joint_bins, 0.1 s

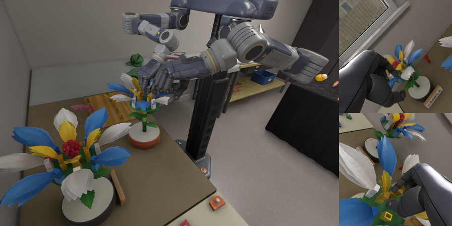R joints -5 85 -95 91 44 -80 84, 449 139 284, 8 -1 -100, 95 30 7, 6, tips 16 32 124, 16 62 125, 7 45 63, -10 43 56, -22 41 51. L joints 87 83 -77 92 107 -51 -28, 523 379 405, 31 -15 -94, -84 41 -35, 19, tips 15 -23 125, 15 -71 126, 7 -44 75, -10 -40 66, -21 -39 59. Torso joints 718. Base. Camera 737 711 625, -48 -67 -57, -84 53 9

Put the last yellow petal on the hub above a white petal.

128 128 128 128 128 128 128 23 128 127 128 128 128 128 128 128 129 128 128 129 128 128 130 128 128 128 128 128 128 128 50 128 128 128 128 128 128 128 128 128 128 128 128 128 128 128 128 128 128 128
